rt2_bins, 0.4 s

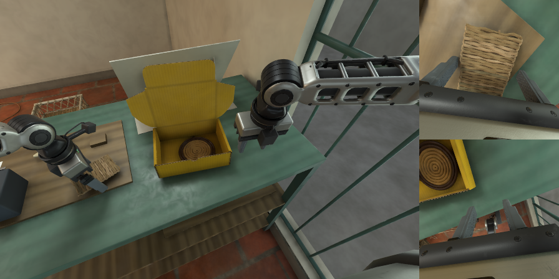R 396 -189 954, 17 0 -99, 0 -100 0, 50. L 464 262 851, 8 -11 -99, -84 -54 -1, 110. Base. Head -12 49. Camera 117 -16 1330, 65 -14 -75, -21 -98 0

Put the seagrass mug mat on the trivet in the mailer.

0 128 128 128 128 128 128 139 128 128 128 128 128 128 11 128 128 128 128 128
